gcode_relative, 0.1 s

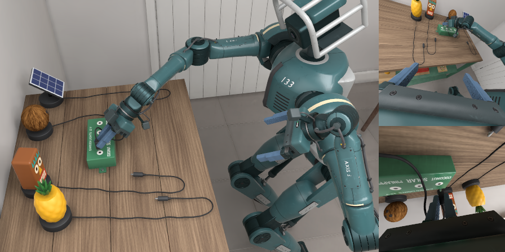R 721 68 928, 73 29 -62, -35 94 2, 13. L 261 292 1092, 66 -44 -61, -40 -89 21, 110. Base. Camera 573 1009 1847, -11 -72 -68, -99 15 -1

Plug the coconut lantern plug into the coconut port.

T1 G91 G1 X-0.5 Y-0.1 Z-3.0 A0.0 B0.0 C0.0 S0.4
